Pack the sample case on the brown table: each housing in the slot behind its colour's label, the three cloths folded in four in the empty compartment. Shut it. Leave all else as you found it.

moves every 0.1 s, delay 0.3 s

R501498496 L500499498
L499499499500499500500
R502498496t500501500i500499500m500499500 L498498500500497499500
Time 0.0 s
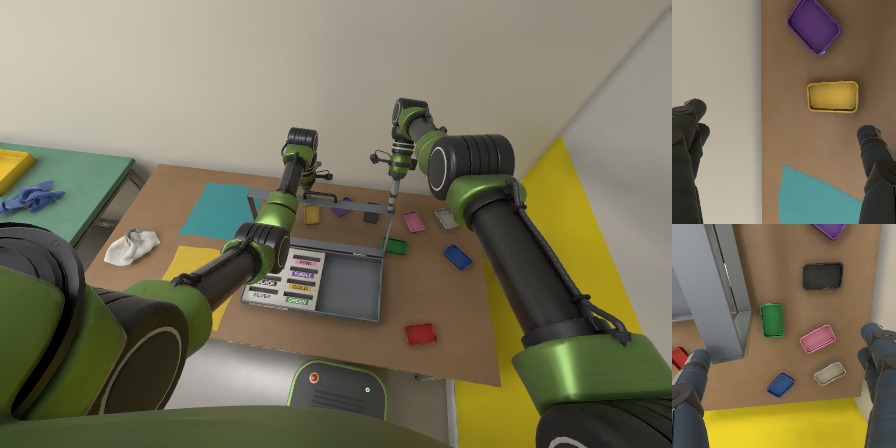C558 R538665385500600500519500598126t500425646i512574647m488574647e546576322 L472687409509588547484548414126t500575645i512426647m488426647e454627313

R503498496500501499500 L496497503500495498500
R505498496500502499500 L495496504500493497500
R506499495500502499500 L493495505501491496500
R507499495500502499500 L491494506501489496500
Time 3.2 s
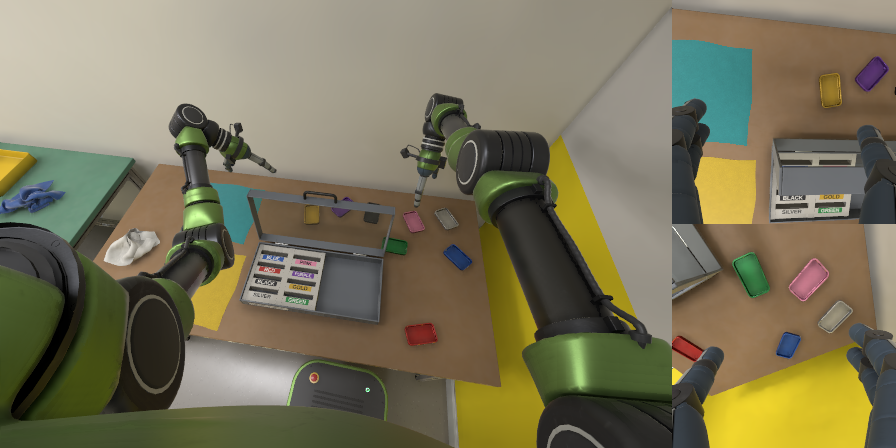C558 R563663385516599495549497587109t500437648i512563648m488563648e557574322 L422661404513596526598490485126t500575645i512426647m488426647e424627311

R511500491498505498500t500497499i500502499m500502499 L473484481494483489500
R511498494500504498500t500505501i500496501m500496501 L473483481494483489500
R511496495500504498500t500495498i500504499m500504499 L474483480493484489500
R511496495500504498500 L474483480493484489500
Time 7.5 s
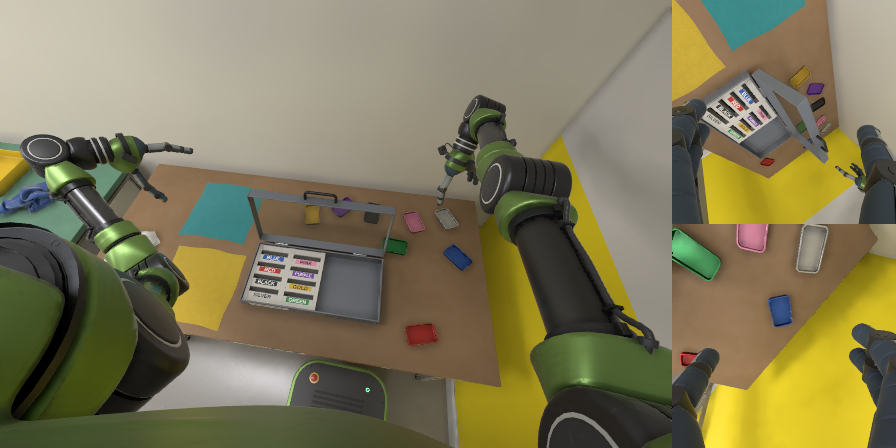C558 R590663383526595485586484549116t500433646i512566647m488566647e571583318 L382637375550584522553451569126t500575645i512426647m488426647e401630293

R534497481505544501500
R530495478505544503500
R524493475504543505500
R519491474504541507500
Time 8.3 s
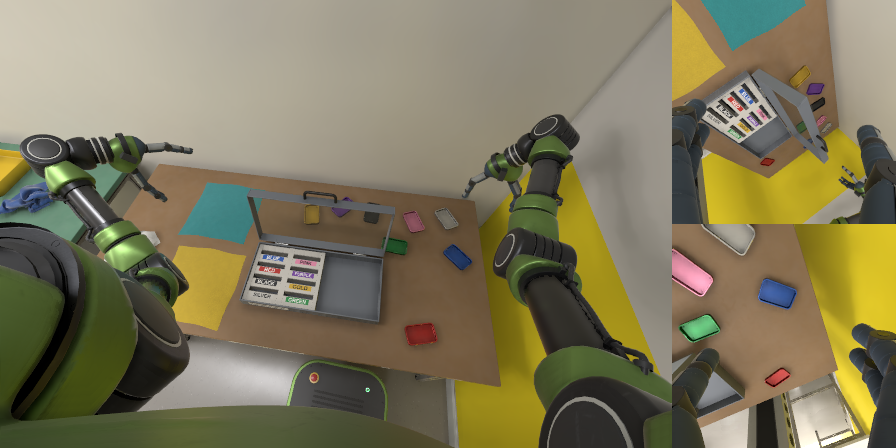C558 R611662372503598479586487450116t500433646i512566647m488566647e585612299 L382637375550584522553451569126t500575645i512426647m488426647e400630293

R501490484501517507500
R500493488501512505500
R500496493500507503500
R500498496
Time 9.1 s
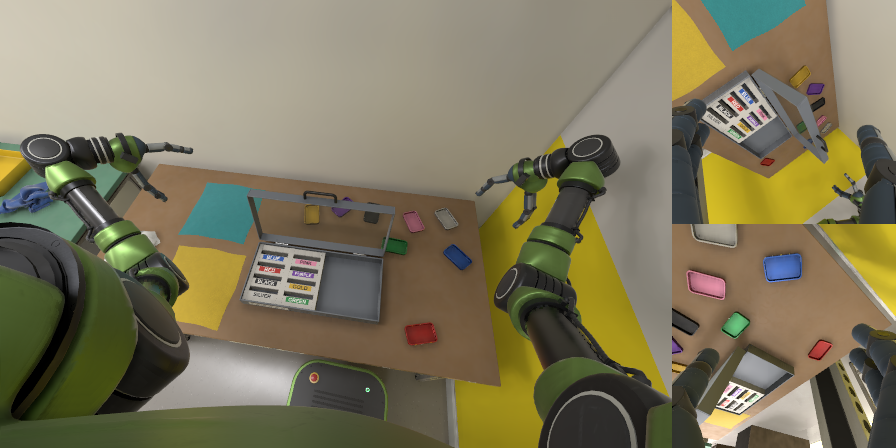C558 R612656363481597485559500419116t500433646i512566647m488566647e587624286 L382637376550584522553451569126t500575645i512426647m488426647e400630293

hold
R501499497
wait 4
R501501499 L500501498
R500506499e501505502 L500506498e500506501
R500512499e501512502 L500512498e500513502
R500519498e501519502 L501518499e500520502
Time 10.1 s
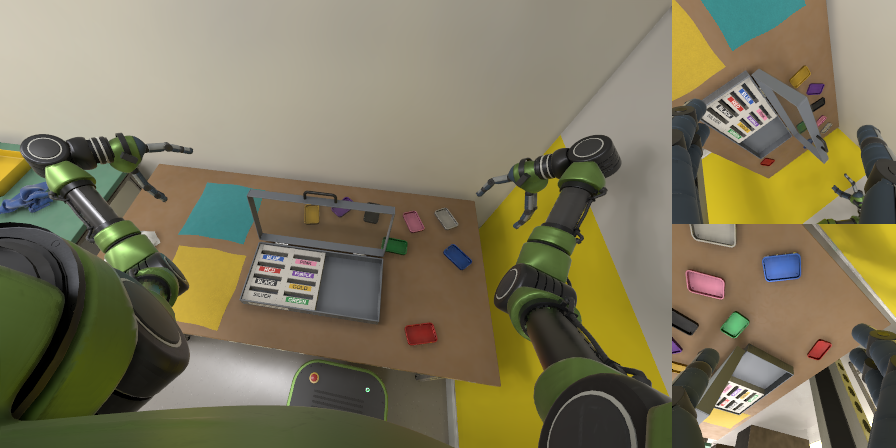C558 R612656362481597485559500419116t500433646i512566647m488566647e587624286 L382637376550584522553451569126t500575645i512426647m488426647e400630293

R501524499e501522501 L501523499e500523502
R501529499e500524501 L501528499e501525501
R501529499e500525500 L500529499e501525500
R500528498e500525500 L500528499e501525501
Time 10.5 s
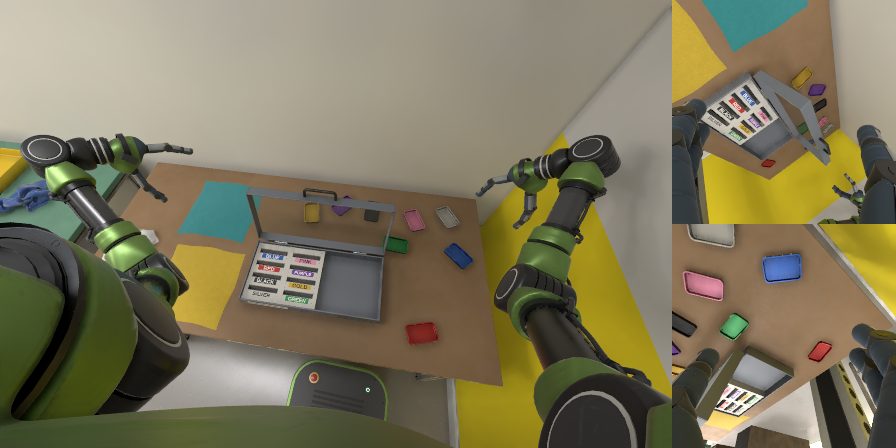C558 R612657362481597485559500419116t500433646i512566647m488566647e587625286 L382637376550584522553451569126t500575645i512426647m488426647e400632293

R500526498e500524501 L500526498e500525501
R500524498e501524501 L501524498e500525501
R500523499e501524502 L501523498e500525501
R501524499e501524502 L501524499e500525502
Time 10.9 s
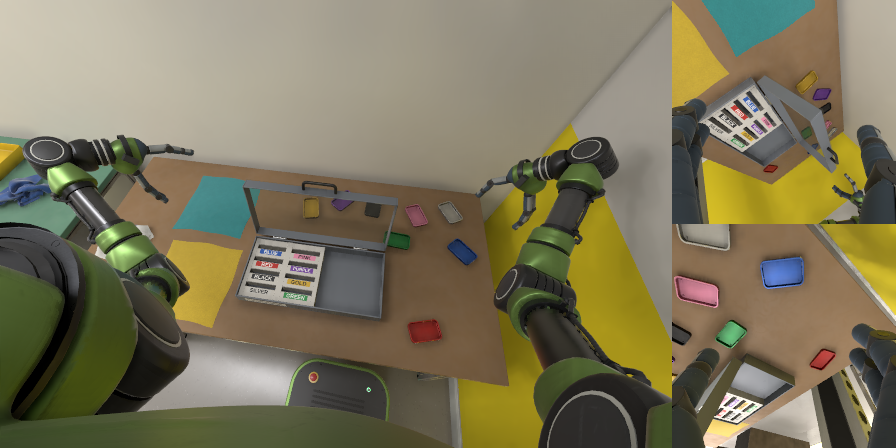C558 R612658362481597485559500419116t500433646i512566647m488566647e587625286 L381639376550584522553451569126t500575645i512426647m488426647e401631293

R501526499e501524501 L501525499e500525501
R500525498e501524501 L500524499e500524501
R500523498e501523501 L500523498e500524501
R500523498e501523501 L500523498e500524501
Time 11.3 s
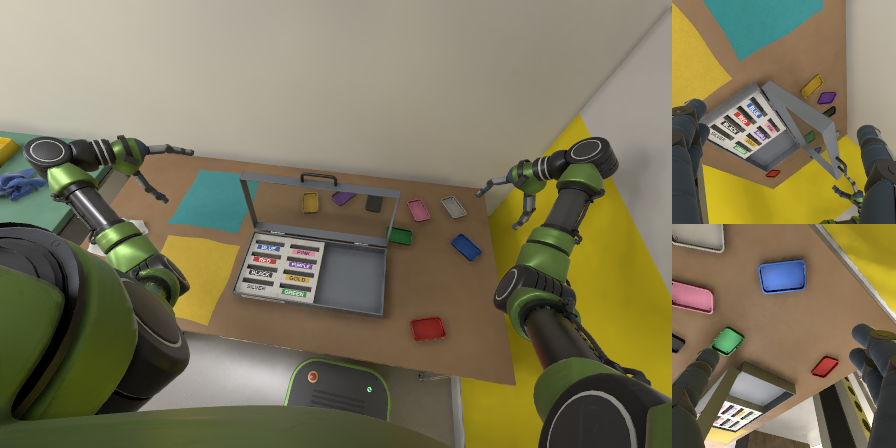C558 R612658362481597485559500419116t500433646i512566647m488566647e587625286 L382638376550584522553451569126t500575645i512426647m488426647e401631293

R500524499e501523501 L501524498e500524501
R501523499e501523502 L501523499e500524502
R501525499e501524502 L501524499e500524502
R501524499e501524502 L500523499e500524502
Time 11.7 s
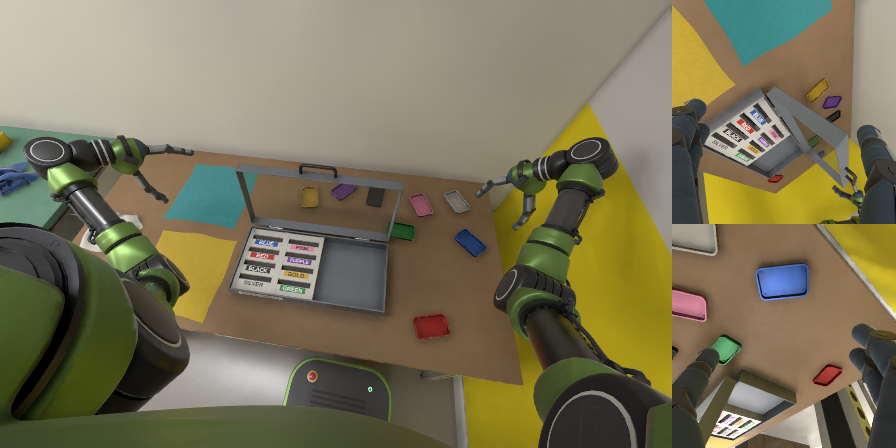C558 R612658362481597485559500419116t500433646i512566647m488566647e587625286 L381639375550584522553451569126t500575645i512426647m488426647e401631293

R500524499e501524501 L500524499e500524501
R500524499e500524501 L500524499e500524501
R500525499e500524501 L501524499e500524501
R500524498e501524501 L501524499e500524501
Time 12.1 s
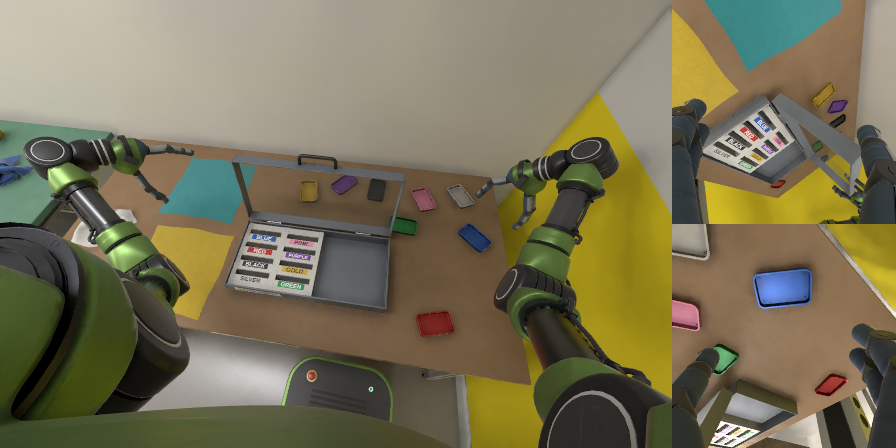C558 R612658362481597485559500419116t500433646i512566647m488566647e587625286 L382639376550584522553451569126t500575645i512426647m488426647e401631293

R500521498e501523502 L501521499e499523502
R500516499e501521502 L500516498e498521503
R501510499e501513502 L500509498e499514502
hold
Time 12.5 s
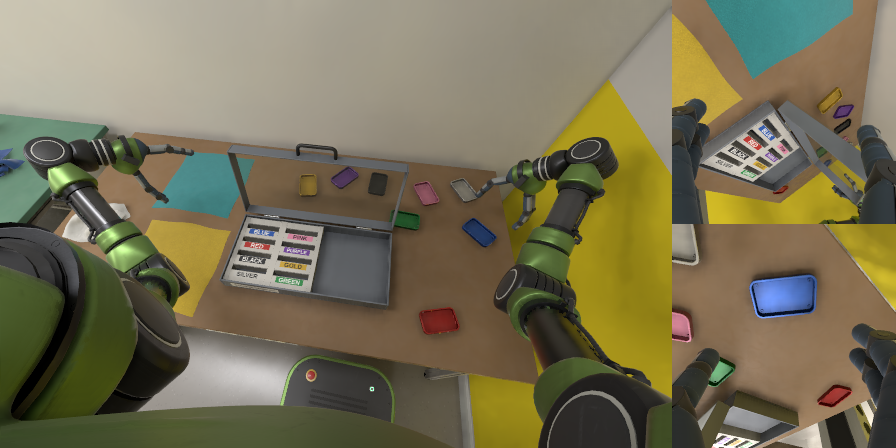C558 R612658362481597485559500419116t500433646i512566647m488566647e587625286 L382639376550584522553451569126t500575645i512426647m488426647e401631293

hold
hold
R500507499t500502500i500499500m500499500
R500513499t500506501i500496501m500496501
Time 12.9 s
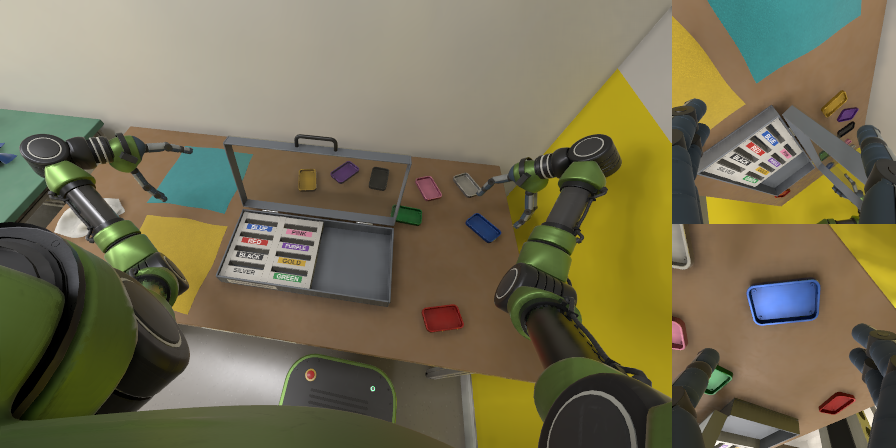C558 R612656362481597485559500419116t500433646i512566647m488566647e587624286 L382637375550584522553451569126t500575645i512426647m488426647e400630293

R500521499t500502500i500498500m500498500
R501526499499499500500t500499500i500500499m500500499
R502528499i500501499m500501499
R502529499
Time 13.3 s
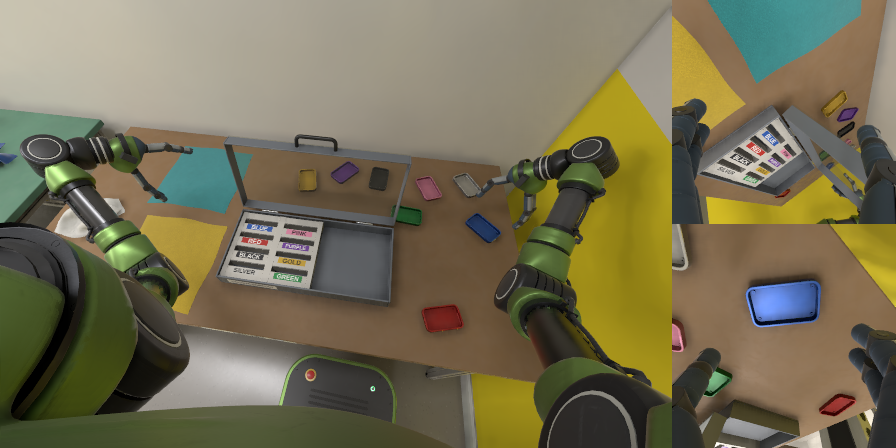C558 R612658362481597485559500419113t500435646i512565647m488565647e587625286 L382637376550584522553451569126t500575645i512426647m488426647e400630294

R501529499500500499500i500501500m500501500
R501529499
R501525499500499499500
R501520499
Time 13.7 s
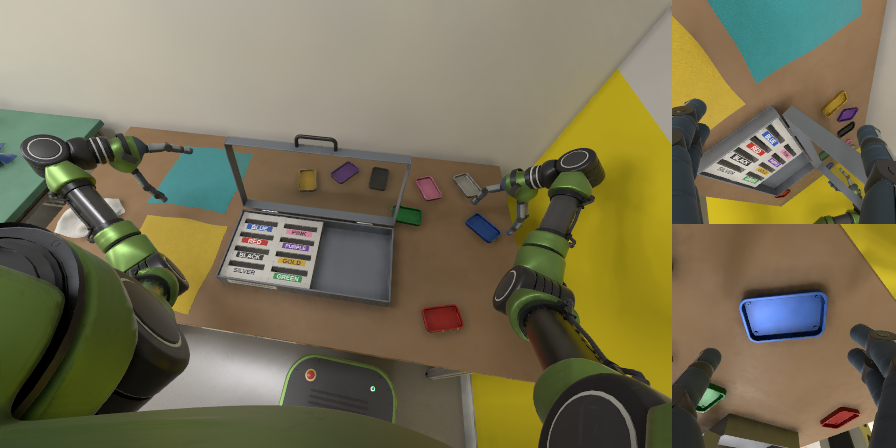C558 R612668362481597484560499420113t500434646i512565646m488565646e587625285 L382637376550584522553451569126t500575645i512426647m488426647e400630293

R501512499
hold
R500501499
hold
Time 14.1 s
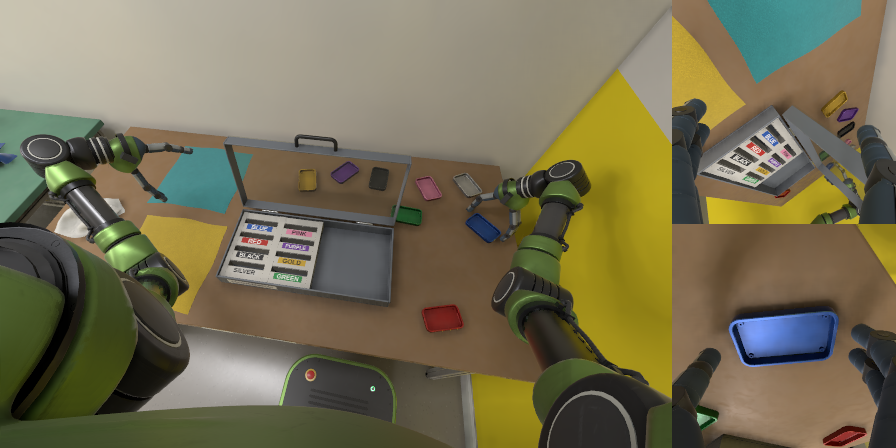C558 R613677362482597484560498420114t500434646i512565646m488565646e586626285 L382637376550584522553451569126t500575645i512426647m488426647e400630294

hold
R500500499
R500501499
R500503499
R500503499
R501503499
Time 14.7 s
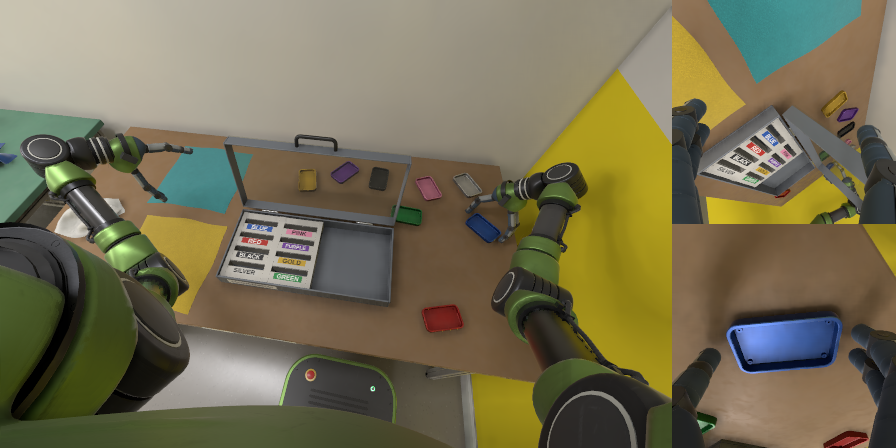C558 R613679363482597484560498420114t500434646i512565646m488565646e586626285 L382637376550584522553451569126t500575645i512426647m488426647e400630294

R501502499
R500503499
R500503499
R500503499
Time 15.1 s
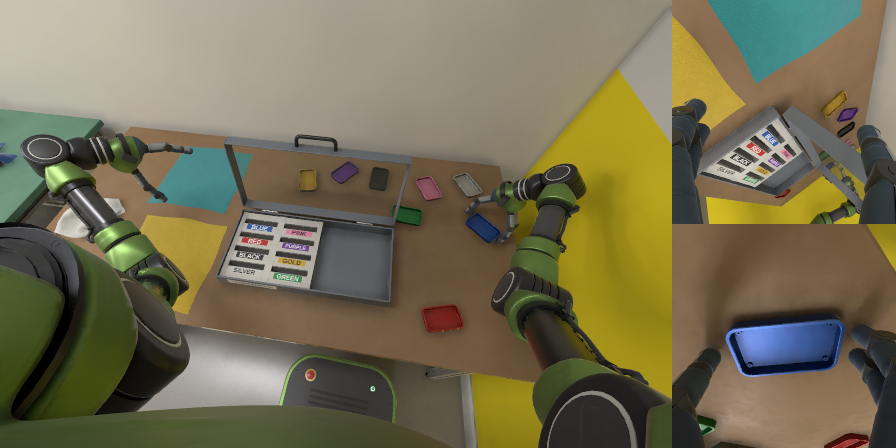C558 R613680363482597484560498420114t500434646i512565646m488565646e586626285 L382637376550584522553451569126t500575645i512426647m488426647e400630294

R500503499
R500503499
R500504499
R501499499
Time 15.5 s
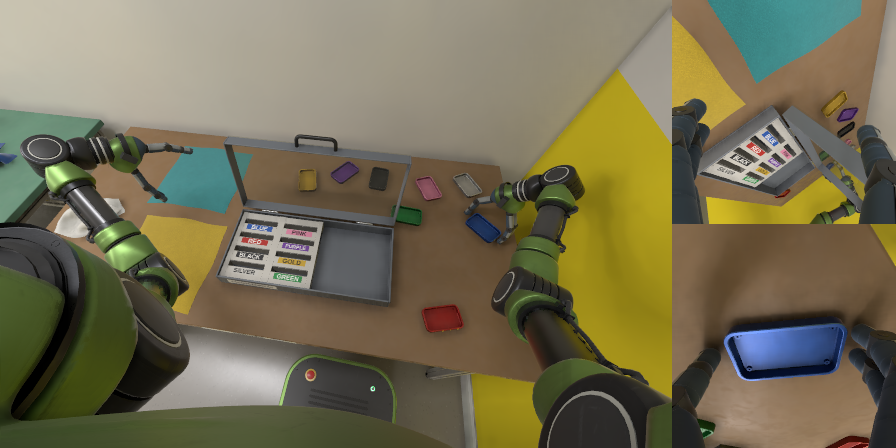C558 R613681363482597484560498420114t500434646i512566646m488565646e586626285 L382637376550584522553451569126t500575645i512426647m488426647e400630294

Ri500499501
hold
hold
R500500498500500500500i500498500
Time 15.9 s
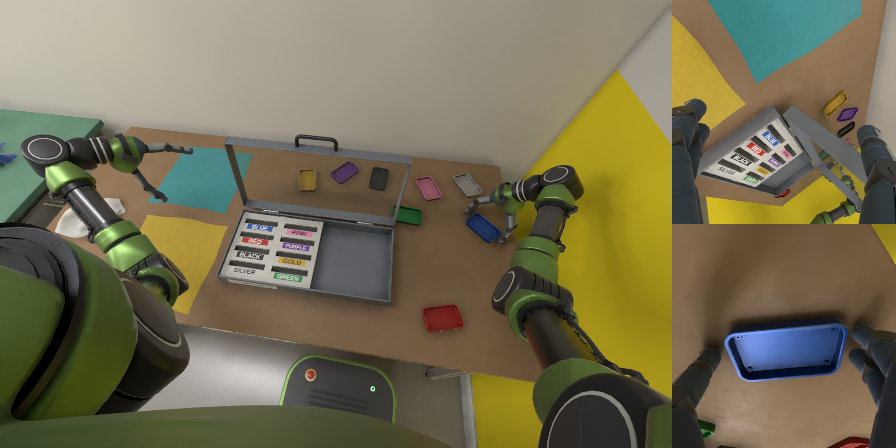C558 R613681363482597484560498420115t500434646i512566646m488565646e587626285 L382637376550584522553451569126t500575645i512426647m488426647e401630294

Ri500498500
Rt500508500i500492500m500491500
Rt500511500i500488500m500487500
Rt500511500i500488500m500487500
R500500499t500505500i500495500m500494500
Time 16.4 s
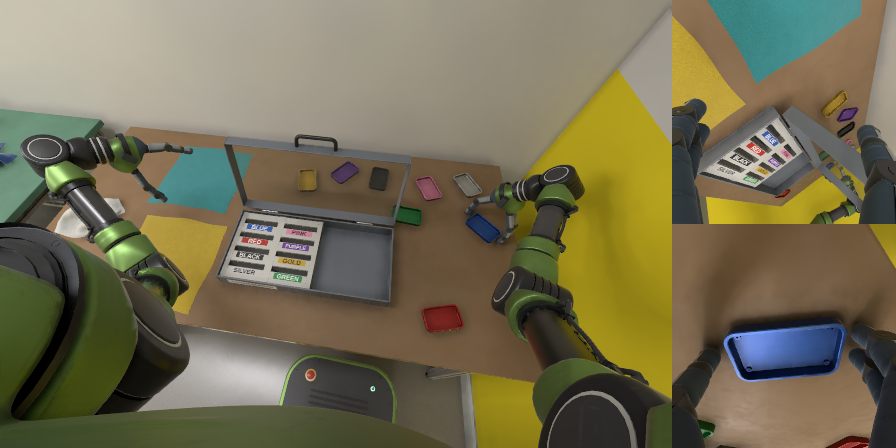C558 R613681363482597484560498420114t500434646i512565647m488565646e586626285 L382637376550584522553451569126t500575645i512426647m488426647e400630294

Rt500498500m500500501
Rt500504501i500496501m500496501
Rt500509501i500493501m500492501
Rt500513501i500491501m500490500
hold
Ri500491501
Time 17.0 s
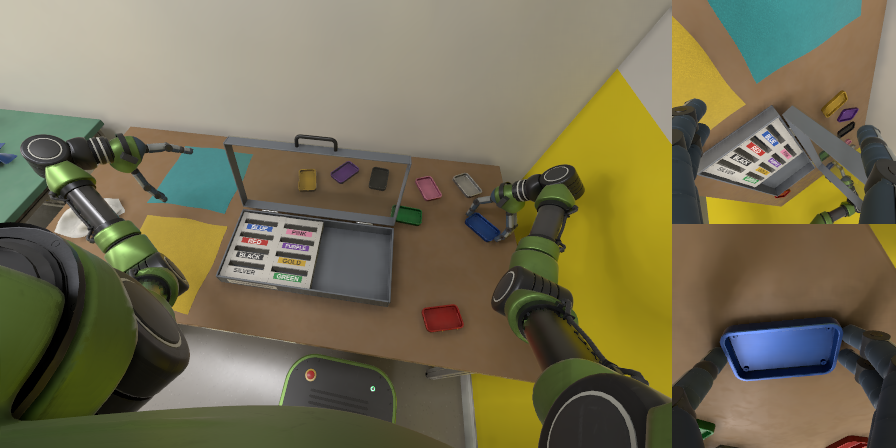C558 R613681363482597483560497420096t500443646i512556646m488555647e586626285 L382637376550584522553451569126t500575645i512426647m488426647e400630294

Rm500490501
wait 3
R500495499
R500489499500501500500
R499481499
R497478499501503499500
R493479498502506497500t500511501i500486501m500498500
R489483498504509496500
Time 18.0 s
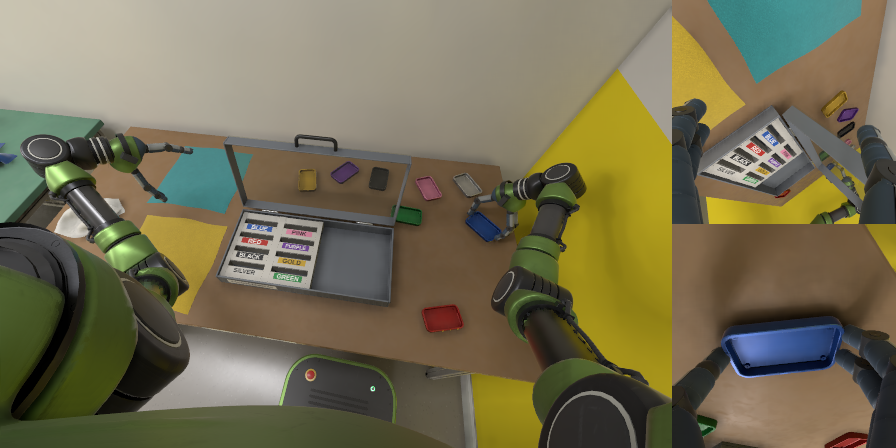C558 R613678363482597483560497420091t500445646i512557646m488549647e586626285 L382637376550584522553451569126t500575645i512426647m488426647e400630293

R486485497505511495500
R483487496506512494500
R480487495507514494500
R477488493508514494500
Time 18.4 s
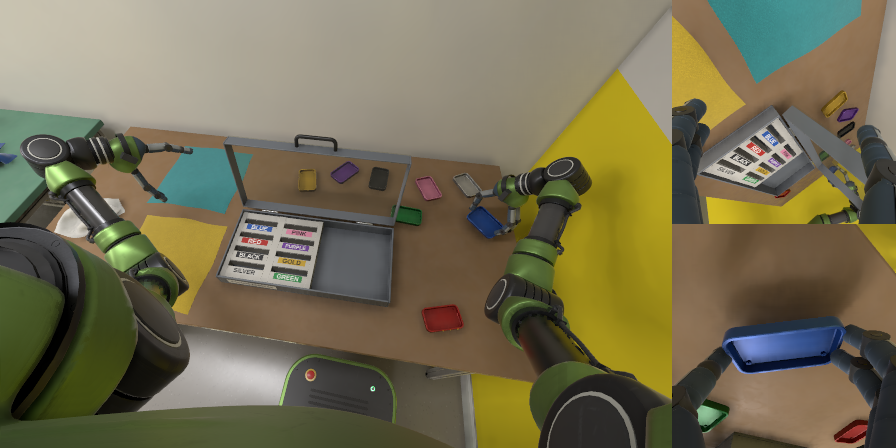C558 R610672363485598488553498415091t500445646i512557646m488549647e584629282 L382637375550584522553451569126t500575645i512426647m488426647e400630293

R474488492510515495500
R473489491512514495500
R472491490514514494500
R472493489515513494500
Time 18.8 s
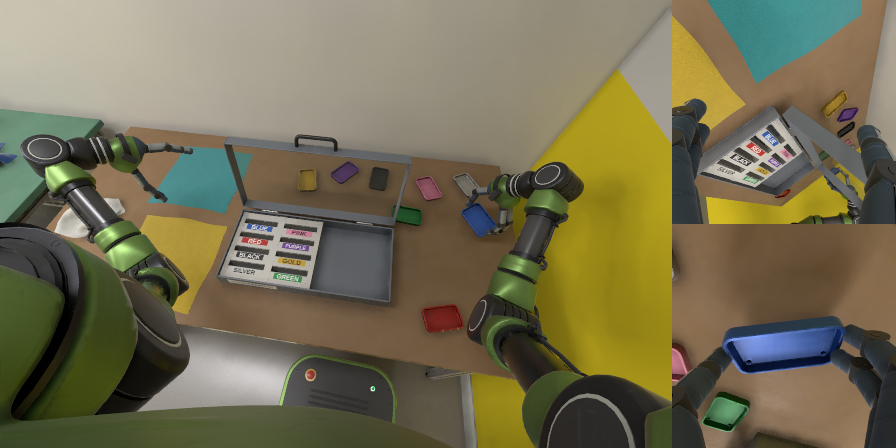C558 R603668361491600499538502408091t500445646i512557646m488549647e576637275 L382637376550584522553451569126t500575645i512426647m488426647e400630294

R472494488515512493500
R473494487516510492500
R473494485517509491500
R473494482517508491500
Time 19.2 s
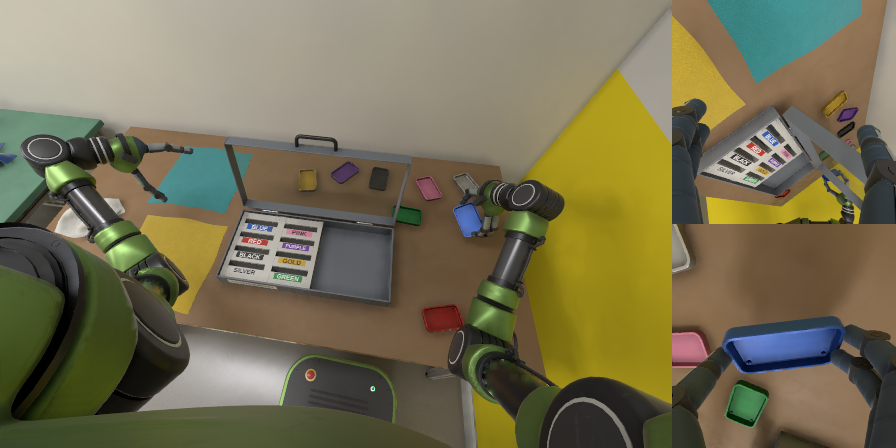C558 R592664358501598519521518404091t500445646i512557646m488549647e563647258 L382637376550584522553451569126t500575645i512426647m488426647e401630294

R472493479517506490500
R470491477517504489500
R467490474517501488500
R464489472516499487500
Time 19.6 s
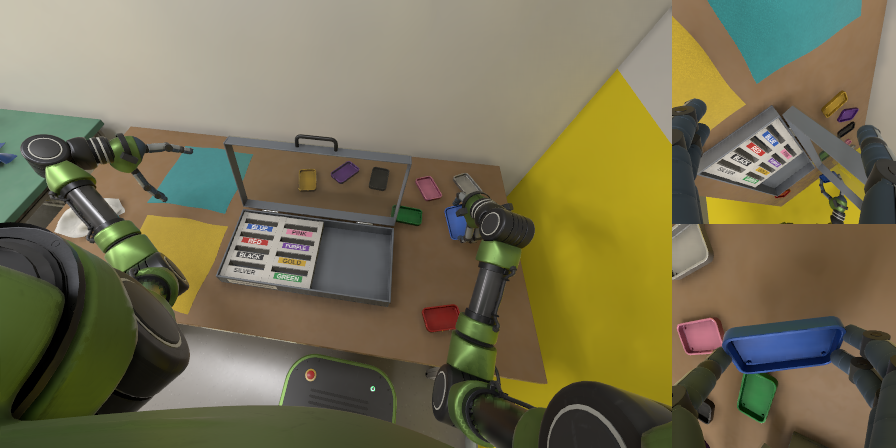C558 R583662354513593535515534407091t500445646i512557646m488549647e556651245 L382637376550584522553451569126t500575645i512426647m488426647e401630294

R461489471515496486500
R458488473514493486500
R457489476512490487500
R457489480511488487500
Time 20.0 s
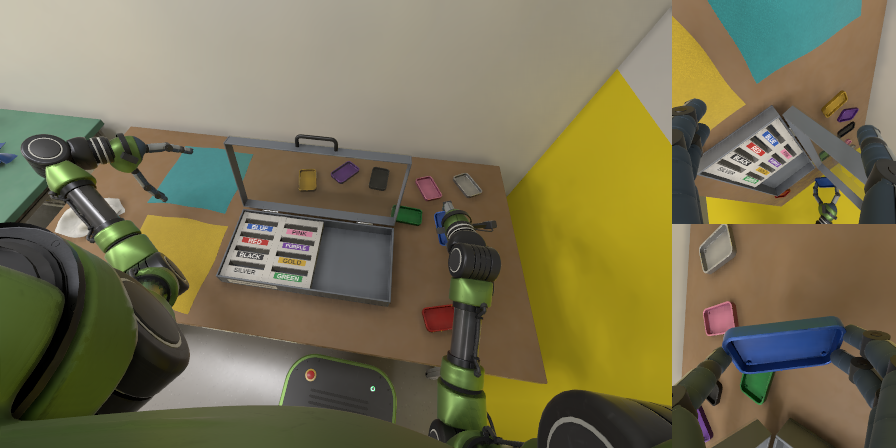C558 R572659346527581553520549415091t500445646i512557646m488549647e550652223 L382637376550584522553451569126t500575645i512426647m488426647e401630294

R456490485510487487500
R455491489509486487500
R454491493508486487500
R452492496508485488500
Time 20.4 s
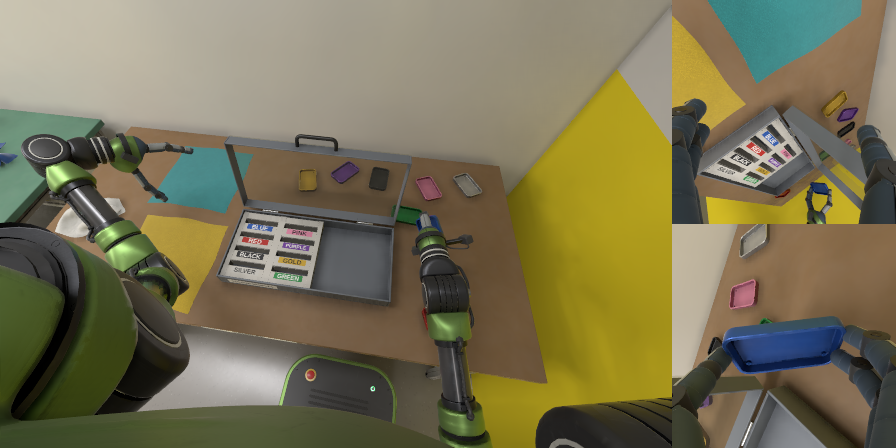C558 R554654338532565569541556428091t500445646i512557646m488549647e555648203 L382637376550584522553451569126t500575645i512426647m488426647e401630294

R449494499507485487500
R446496502506485487500
R444497504506486487500
R442498506505487487500
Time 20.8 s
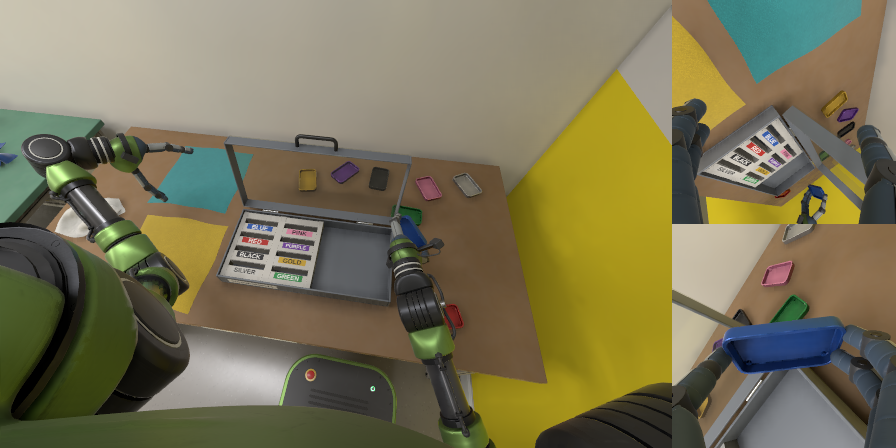C558 R537651336529552580561554443091t500445646i512557646m488549647e562647202 L382637376550584522553451569126t500575645i512426647m488426647e401630294

R441499507504489487500
R441500508503490487500
R441502508502492487500
R442502509501493487500
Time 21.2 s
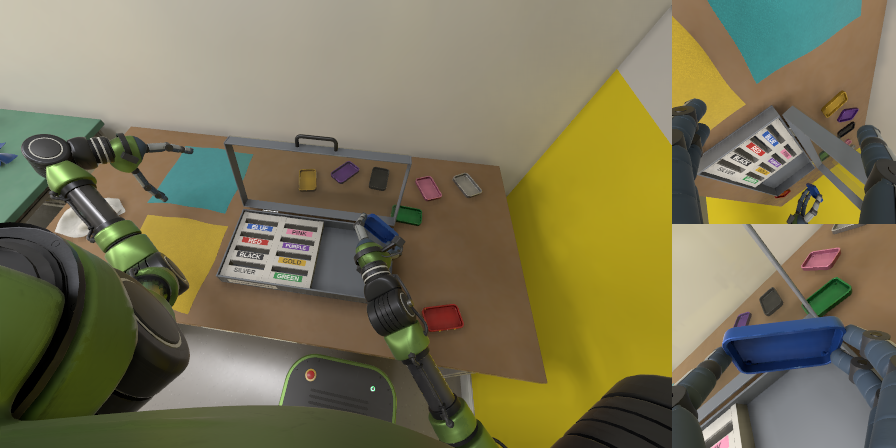C558 R519650339524544587576547455091t500445646i512557646m488549647e564648208 L382637376550584522553451569126t500575645i512426647m488426647e401630294

R442503509501494488500
R442504510501495488500
R442505510501496489500
R442506511501496489500
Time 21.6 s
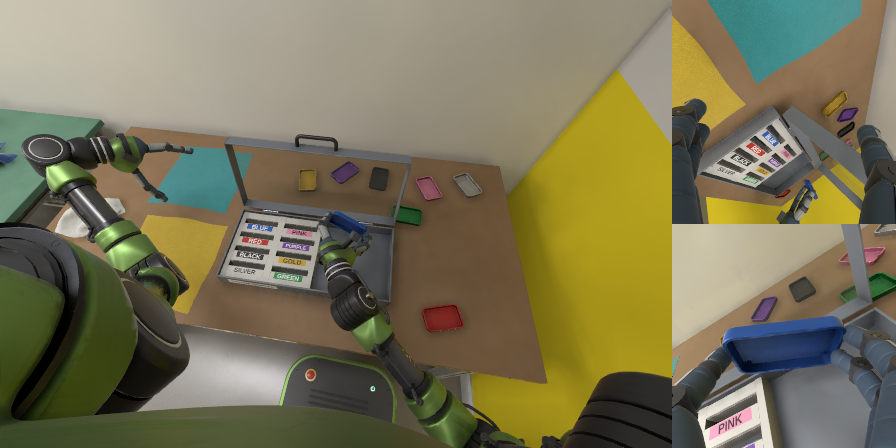C558 R498650342522537590587534464091t500445646i512557646m488549647e560651221 L382637376550584522553451569126t500575645i512426647m488426647e401630294

R444507512501496490500
R445509513501495490500
R448510513501495491500
R450510513501495492500
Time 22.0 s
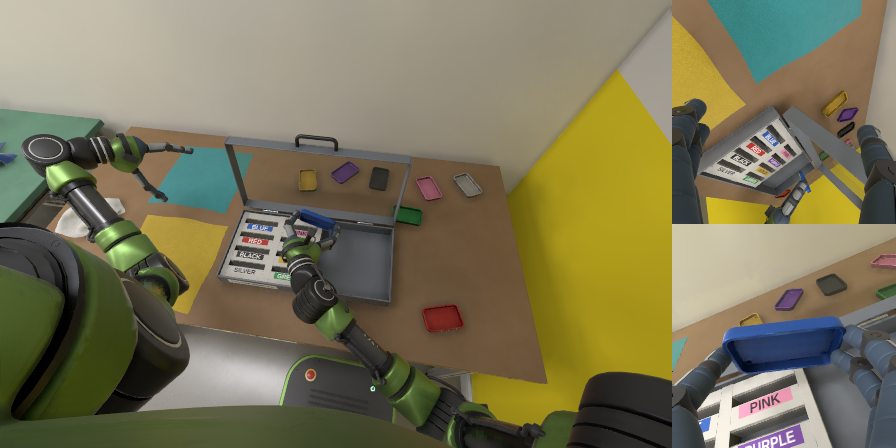C558 R477653346523533592592522469091t500445646i512557646m488549647e548652233 L382637376550584522553451569126t500575645i512426647m488426647e401630294

R454510513501495492500
R456510512501495493500
R461509511501496493500
R465508510501496494500
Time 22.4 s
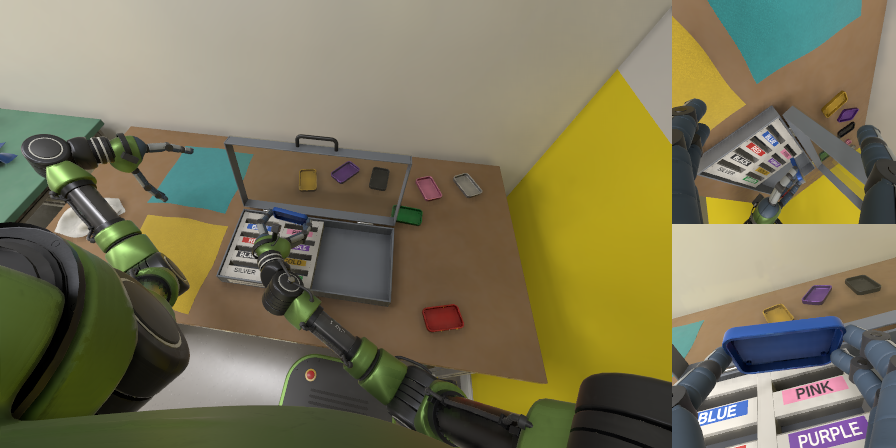C558 R458656351522529593596511474091t500445646i512557646m488549647e535650243 L382637376550584522553451569126t500575645i512426647m488426647e401631294

R470506508500496495500
R474506506500496496500
R479504505500497497500
R484503503500497497500
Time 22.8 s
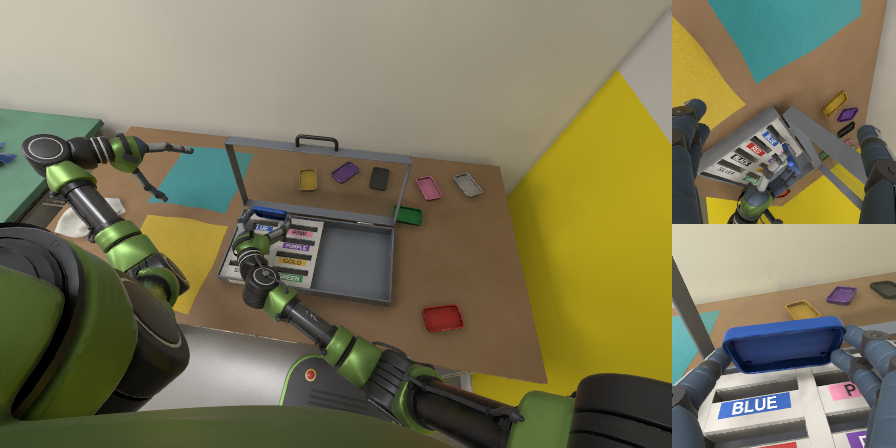C558 R443660356520525595598502479091t500445646i512557646m488549647e521645251 L382637376550584522553451569126t500575645i512426647m488426647e401631294

hold
R497500500
hold
hold
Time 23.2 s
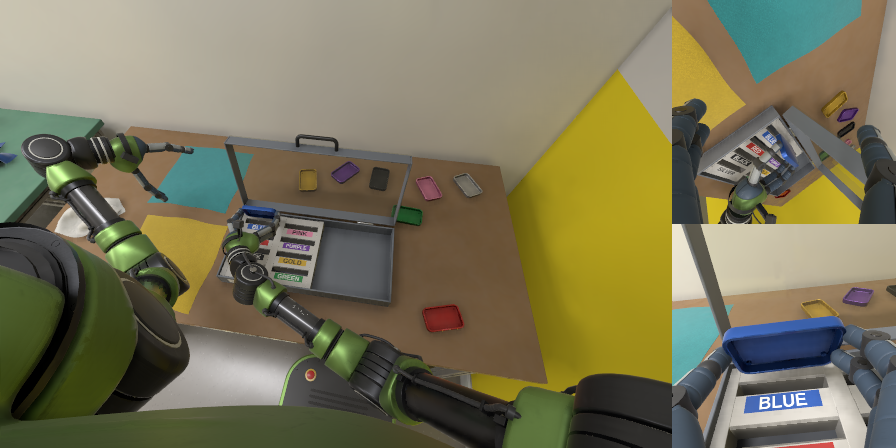C558 R437661358518525595598499482091t500445646i512557646m488549647e517642253 L382637376550584522553451569126t500575645i512426647m488426647e401631294

hold
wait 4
R501500499498501501500
R500501499495501501500
R500501500493502501500
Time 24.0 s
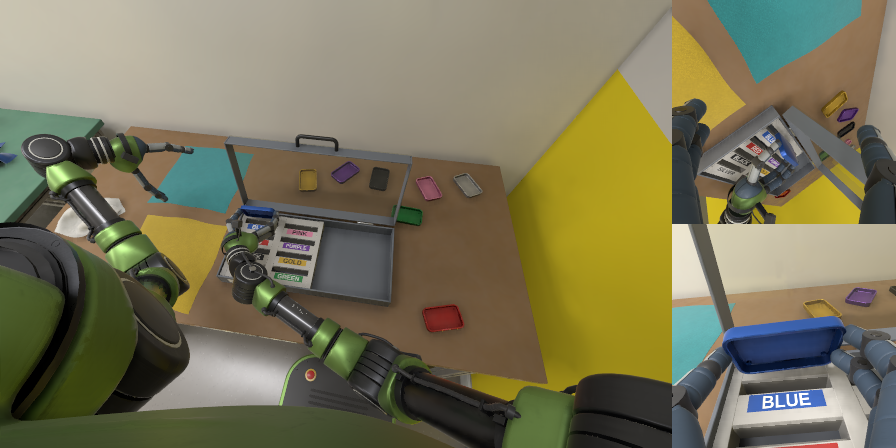C558 R436662358517525595599498483091t500445646i512557646m488549647e516642254 L382637376550584522553451569126t500575645i512426647m488426647e401631294

R499502500491502501500
R499503500490502502500
R499503499490501502500
R499503499491501502500
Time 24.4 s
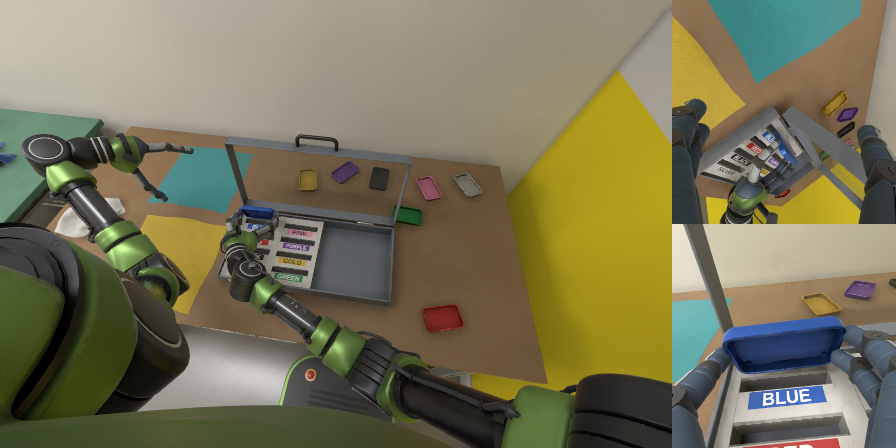C558 R436662358518531593598498481091t500445646i512557646m488549647e516641254 L382637376550584522553451569126t500575645i512426647m488426647e401631294

R499502498492501501500
hold
hold
hold
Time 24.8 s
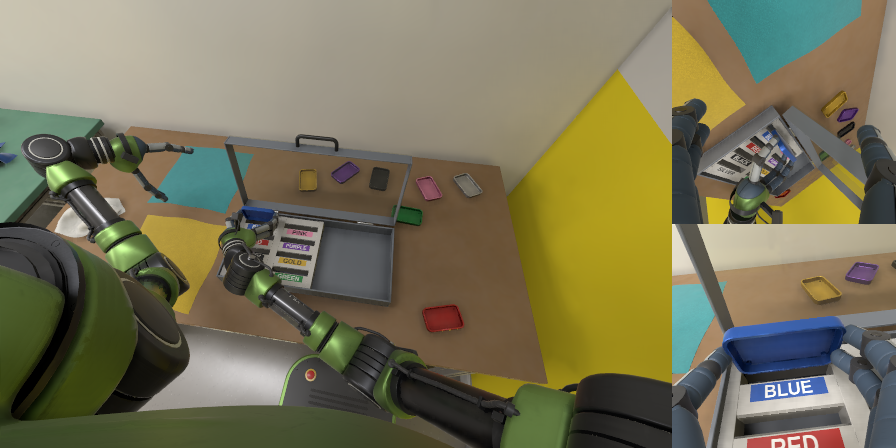C558 R436664358519542589598498480091t500445646i512557646m488549647e514640256 L382637376550584522553451569126t500575645i512426647m488426647e401631294

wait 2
R500501499
R500503499
R500505499
R500506499
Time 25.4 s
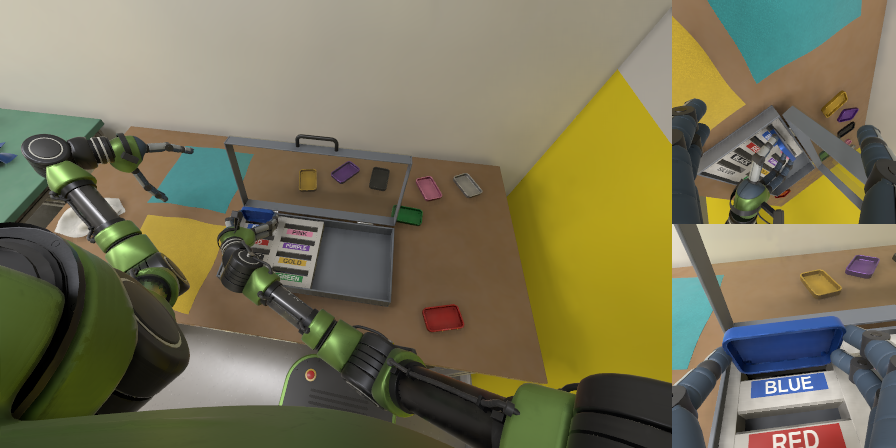C558 R435664358519545587598498479091t500445646i512557646m488549647e513640256 L382637376550584522553451569126t500575645i512426647m488426647e401631294

R501505499
R501505499
R501505499
R501506499
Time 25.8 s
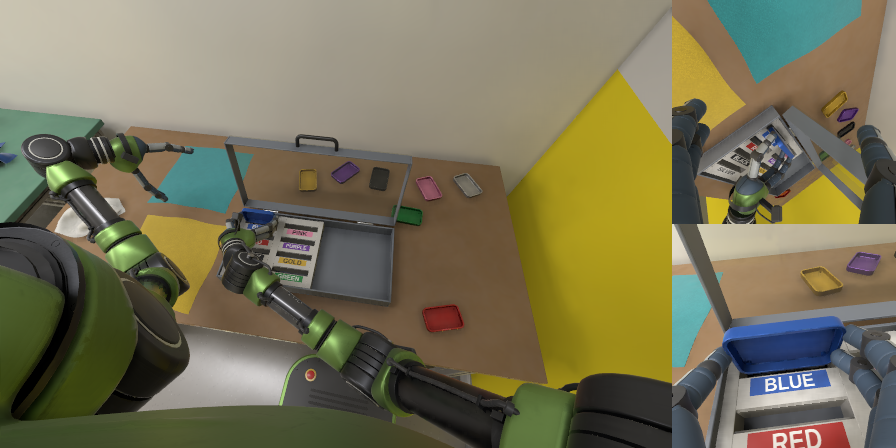C558 R435667358520545587598497479091t500445646i512557646m488549647e513640257 L382637376550584522553451569126t500575645i512426647m488426647e401631294

R501505499
R501504499
R501503498
hold
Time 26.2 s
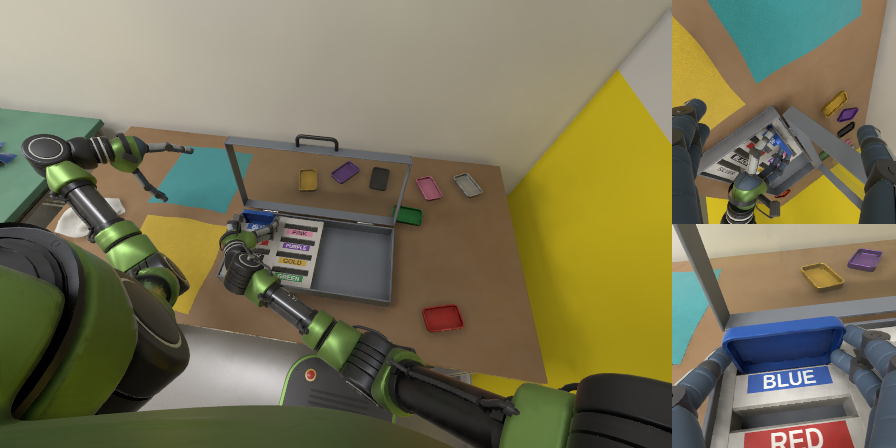C558 R435669358520545587598497479091t500445646i512557646m488549647e513640257 L382637376550584522553451569126t500575645i512426647m488426647e401631294

hold
hold
Rt500508501i500489501m500498500
Rt500503500i500496500m500499500
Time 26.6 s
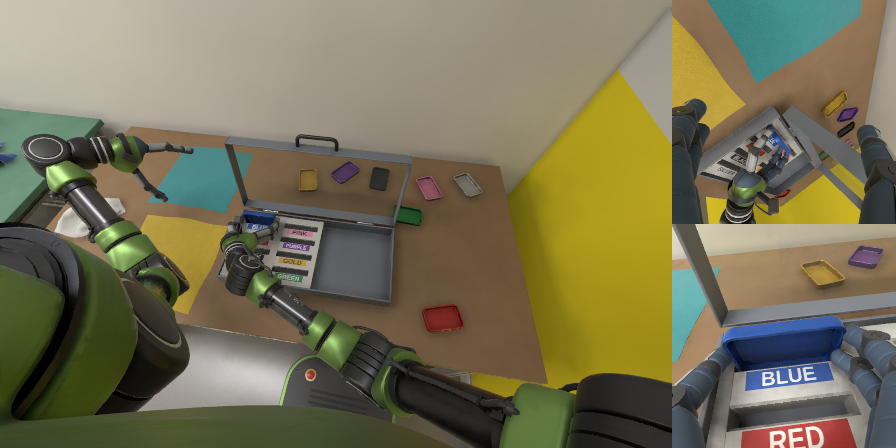C558 R435670358519545587598498479091t500445646i512557646m488549647e513640257 L382637376550584522553451569126t500575645i512426647m488426647e401631294

Rt500499500i500501500m500501500
Rt500498500i500502500m500503500
Rt500497500i500503500m500504500
Rt500496500i500504500m500505500
Rt500493500i500506500m500512500
Ri500503500
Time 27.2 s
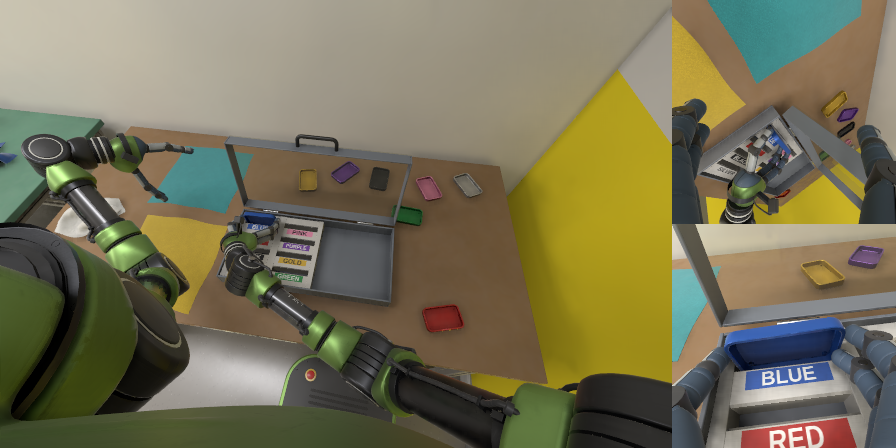C558 R435670358519545587598498479096t500443646i512560646m488551647e513640257 L382637376550584522553451569126t500575645i512426647m488426647e401631294

hold
Rm500503499
hold
hold
